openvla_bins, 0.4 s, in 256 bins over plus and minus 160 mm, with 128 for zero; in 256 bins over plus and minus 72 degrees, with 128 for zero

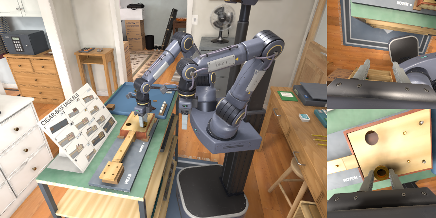R -111 74 1179, -2 85 52, 37 -48 80, 38. L 89 52 869, 2 86 51, 16 -51 85, 58. Base. Camera 1606, -2 -86 -51

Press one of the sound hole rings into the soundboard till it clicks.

129 131 130 136 118 145 66 128 128 128 128 128 128 135 128 128 128
